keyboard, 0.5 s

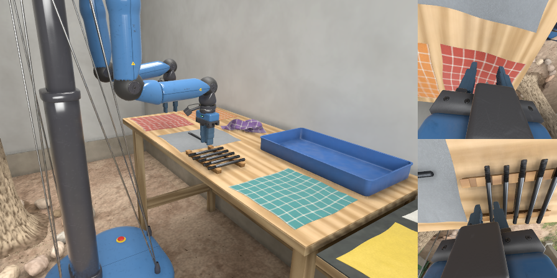R -2 415 1189, 0 100 0, 62 0 -79, 27. L -196 377 1565, -1 100 0, -84 -1 -55, 45. Base. Camera 478, 0 32 95, 100 -1 0

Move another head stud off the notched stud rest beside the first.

R> a1 f12 s6 e4
